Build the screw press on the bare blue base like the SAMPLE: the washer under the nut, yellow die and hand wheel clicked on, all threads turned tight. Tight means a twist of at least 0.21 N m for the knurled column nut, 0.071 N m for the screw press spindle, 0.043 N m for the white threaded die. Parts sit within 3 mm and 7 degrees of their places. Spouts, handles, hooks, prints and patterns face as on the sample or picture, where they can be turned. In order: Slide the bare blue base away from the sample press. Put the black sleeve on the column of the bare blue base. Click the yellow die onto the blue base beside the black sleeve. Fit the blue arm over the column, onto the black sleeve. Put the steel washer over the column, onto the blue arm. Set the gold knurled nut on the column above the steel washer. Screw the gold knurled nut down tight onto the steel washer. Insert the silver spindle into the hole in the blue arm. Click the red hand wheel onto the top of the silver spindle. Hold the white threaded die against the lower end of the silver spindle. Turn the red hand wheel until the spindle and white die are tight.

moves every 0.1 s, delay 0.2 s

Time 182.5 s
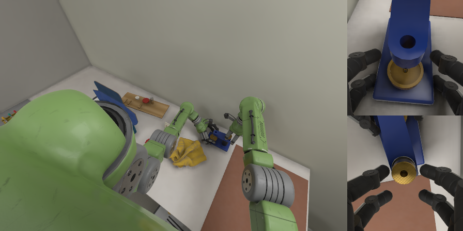C552 R582672343500600500553500585037t519474647i518526647m482526646r482474646e563607268 L563695355569562463453500412060t518538647i518463646m482456647r482543647e489631311 E539551

R499499508500442500500
R498499507500441500500
R496499506500441500500
R494499505500442500500
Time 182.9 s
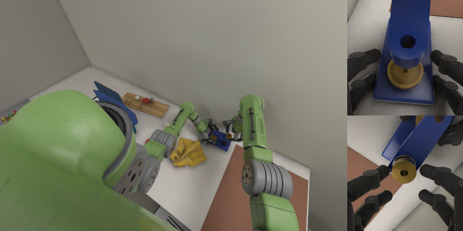C552 R582673347500600500470500595037t519474647i518526647m482526646r482474646e563607272 L563695355569562463453500412060t518538647i518463646m482456647r482543647e489631310 E539551

R492499504500442500500
R492499502500442500500
R491499501500442500500
R491499499500442500500
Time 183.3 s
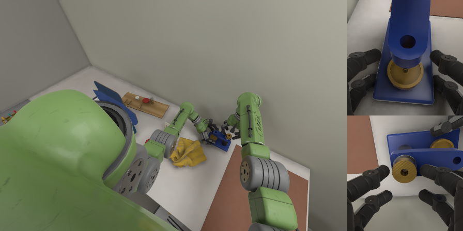C552 R580673350500600500408500539037t519474647i518526647m482526646r482474646e562607274 L563695355569562463453500412060t518538647i518463646m482456647r482543647e489631310 E539551

R491499497500442500500
R491499495500442500500
R492499493500442501500
R494499491500442500500
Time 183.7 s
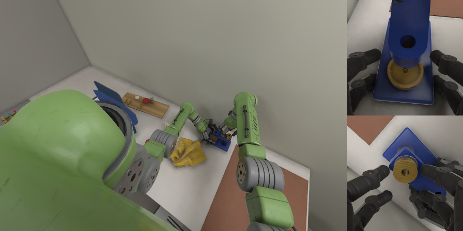C552 R576672350500600500410500456037t519474647i518526647m482526646r482474646e560610273 L563694355569562463453500412060t518538647i518463646m482456647r482543647e489631310 E539551

R496499491500442500500t500504500i500496500m500498501r500502501
R497500490500442500500t500506500i500494500m500496501r500504501
R498499490500446500500t500506499
R500499493500466500500t500506500i500494500m500494500r500506500
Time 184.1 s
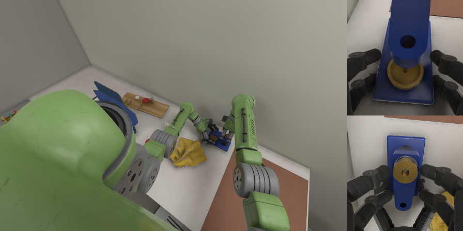C552 R574672347500600500475500403033t519476647i518525647m482525647r482475647e559615270 L563694355569562463453500412060t518538647i518463646m482456647r482543647e489631311 E539551

R500499497500491500500t500502499i500497499m500498499r500502499
R500499502500520500500t500505498i500492497m500493497r500506497
R500500506500543500500t500509497i500486495m500489496r500511496
R501499507500554500500t500511496i500483494m500487495r500513495
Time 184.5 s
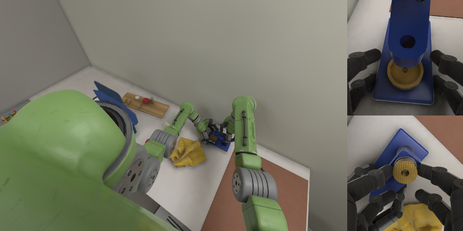C552 R574672345500600500511500401027t519479647i518522647m482520647r482480646e559616269 L563695355569562463453500412060t518538647i518463646m482456647r482543647e489631311 E539551

R503499506500556500500r500510497
R505499506500555500500m500495498
R506499505500555500500m500499500r500501500
R507499503501555500500
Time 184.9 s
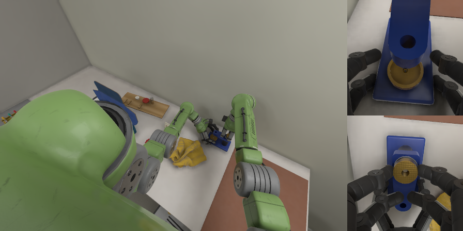C552 R575673348500600500438500422025t519480646i518521647m482508642r482492642e560610273 L563695355569562463453500412060t518538647i518463646m482456647r482543647e489631311 E539551

R507498501501555499500
R508499500500555500500
R508499498500555500500
R508498497500555500500
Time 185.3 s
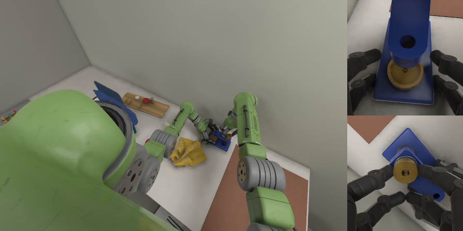C552 R578673350500600500400500491025t519480646i518521647m482508642r482493642e562606274 L563694355569562463453500412060t518538647i518463646m482456647r482543647e489631311 E539551

R507499495501556499500
R506499493501556499500
R505499492500555500500
R504499491500555500500
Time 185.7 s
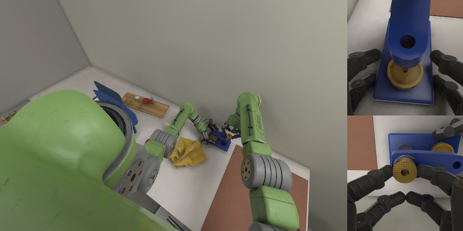C552 R581673349500600500426500567025t519479646i518520647m482508642r482493642e563604273 L563694355569562463453500412060t518538647i518463646m482456647r482543647e489631311 E539551

R502499491500555500500
R500499491500555500500
R499499490500555500500
R497499491501555500500
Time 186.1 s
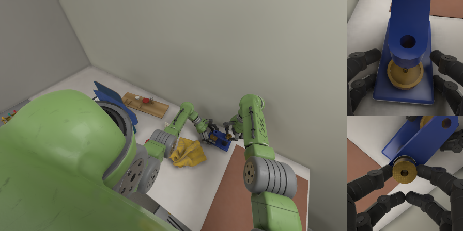C552 R583673346500600500498500600025t519479646i518520647m482508642r482492642e564602271 L563694355569562463453500412060t518538647i518463646m482456647r482543647e489631311 E539551

R495499491500556500500
R494499492500556500500
R493499494500555499500
R492499495500555499500
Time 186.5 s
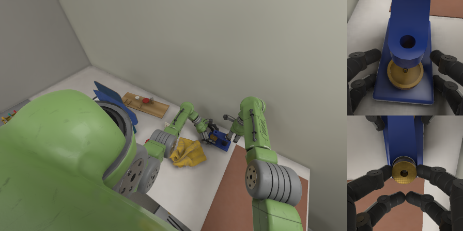C552 R581673342500600500572500570025t519479646i518520647m482508642r482492642e562599267 L563694355569562463453500412060t518538647i518463646m482456647r482543647e489631311 E539551

R491499497500555500500
R491499499501555500500
R491499500501555500500
R491499502500556500500
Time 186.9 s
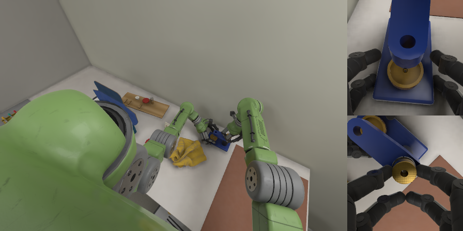C552 R578673341500600500600500496025t519479646i518520647m482508642r482492642e561598266 L563695355569562463453500412060t518538647i518463646m482456647r482543647e489631311 E539551

R493499503500552500500t500509497i500489496
R496499502500533500500t500503499i500496499
R498499500t500499500i500500499m500501500
Rt500498500i500501500m500502500r500498500
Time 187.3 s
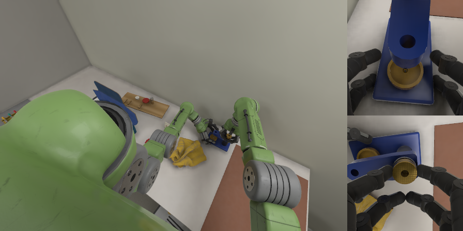C552 R575673342500600500570500428025t519479646i518521647m482508642r482492642e560598267 L563695355569562463453500412060t518538647i518463646m482456647r482543647e489631311 E539551

Rt500497500i500501500m500503500r500497500
Rt500497500i500501500m500503500r500496500
Rt500495500i500504500m500508502r500491502
Rt500497500i500504500m500512503r500488503
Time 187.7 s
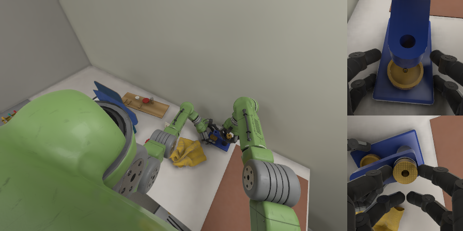C552 R575673343500600500566500425030t519477646i518523647m482510642r482491642e559598268 L563695355569562463453500412060t518538647i518463646m482456647r482543647e489631311 E539551

Ri500503500m500512504r500488504
Rm500510503r500491503
Rr500494502
hold
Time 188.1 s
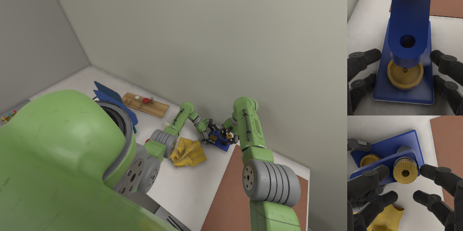C552 R575673343500600500567500425037t519473646i518527647m482521645r482479645e560598267 L563695355569562463453500412060t518538647i518463646m482456647r482543647e489631311 E539551

Rm500502500r500498500
hold
Rr500499500
R500499498500497500500e501504500
R503499496500478500500
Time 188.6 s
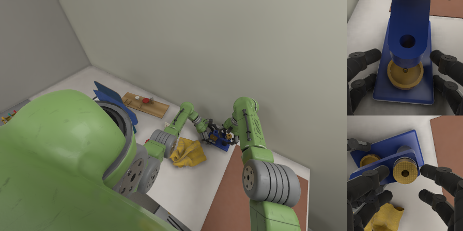C552 R575673343500600500567500425037t519473646i518527647m482526646r482474646e560598267 L563695355569562463453500412060t518538647i518463646m482456647r482543647e489631311 E539551

R506499495500457500500
R507499495500446500500
R508500496500444500500
R508499498500444500500
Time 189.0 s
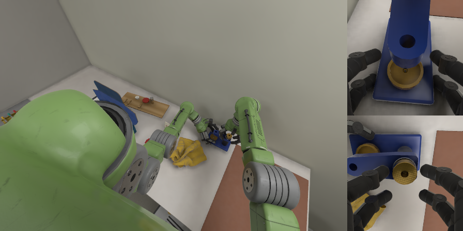C552 R577672341500600500595500469037t519473646i518527647m482526646r482474647e560600266 L563694355569562463453500412060t518538647i518463646m482456647r482543647e489631310 E539551

R508499499500444500500
R508499501500445500500
R507499503500445500500
R506499505500444500500
